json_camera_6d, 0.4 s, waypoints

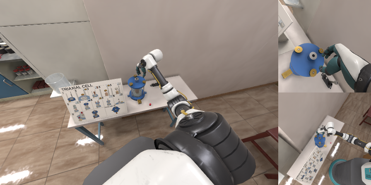R 17 -144 750, 1 63 77, -65 -58 48, 35, tips 15 22 124, 23 71 126, 6 72 125, -10 40 66, -22 39 60. Base. Head -35 50. Camera 714, 0 -64 -77
{"arm": {"position": [0.017, -0.144, 0.750], "rotation": [-0.759, 0.507, -0.409, -0.651, -0.585, 0.484], "gripper": 0.035, "thumb": [0.015, 0.022, 0.124], "index": [0.023, 0.071, 0.126], "middle": [0.006, 0.072, 0.125], "ring": [-0.010, 0.040, 0.066], "little": [-0.022, 0.039, 0.060]}, "base": [0.000, 0.000, 0.000], "head": [-0.618, 0.869]}

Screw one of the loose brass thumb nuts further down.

{"arm": {"position": [0.041, -0.097, 0.747], "rotation": [-0.618, 0.604, -0.503, -0.786, -0.474, 0.396], "gripper": 0.026, "thumb": [0.015, 0.026, 0.124], "index": [0.023, 0.065, 0.126], "middle": [0.006, 0.067, 0.125], "ring": [-0.010, 0.040, 0.066], "little": [-0.021, 0.039, 0.059]}, "base": [0.000, 0.000, 0.000], "head": [-0.619, 0.869]}
